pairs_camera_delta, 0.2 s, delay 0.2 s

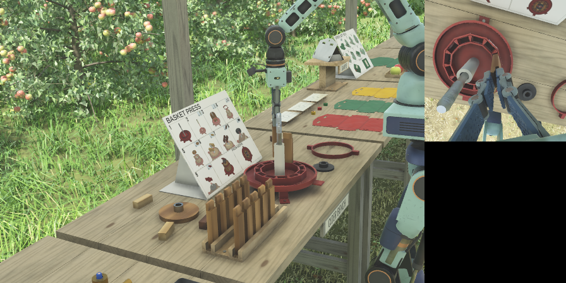R 217 -73 1784, 5 95 31, 2 -31 95, 7. Base. Camera 1509, -6 -95 -31

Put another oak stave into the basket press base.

position x=+0 y=+7 z=+2 rotation rx=+0.0 ry=-0.2 rz=+0.0 grip=-7 | base forward=+0 left=+0 turn_left=+0.0
